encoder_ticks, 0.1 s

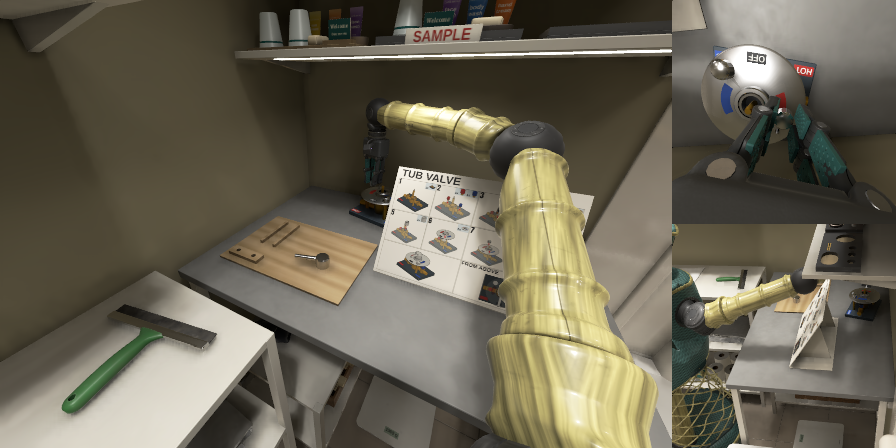R joints 126 50 47 60 116 91 -100, 848 -632 144, -1 1 -100, 98 18 0, 23. Torso joints 463. Base. Head -30 31. Camera 128 -46 495, 74 -43 -52, -51 -86 0
3484,2622,2583,2727,3369,3078,912,23,463,0,0,2048,1702,2401

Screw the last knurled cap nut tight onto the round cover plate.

3465,2615,2587,2670,3363,3084,828,17,463,0,0,2048,1702,2401
